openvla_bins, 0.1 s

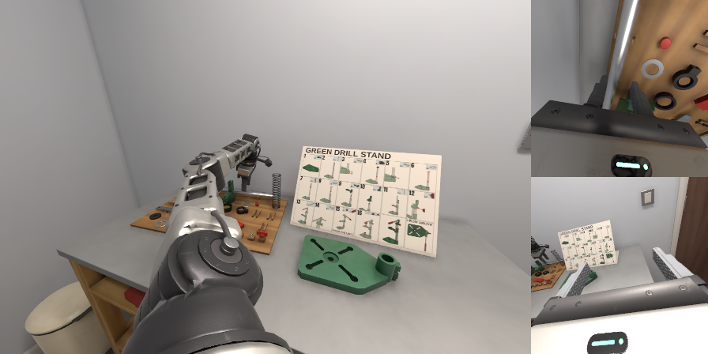R 427 103 17, 30 -25 92, 95 10 -28, 110. L -88 39 796, -14 80 58, -24 54 -81, 40. Base. Head 72 20. Camera 389, 0 -94 -34

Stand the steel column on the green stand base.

128 128 128 128 128 128 255 128 128 129 127 128 130 92 128 128 128 128 128
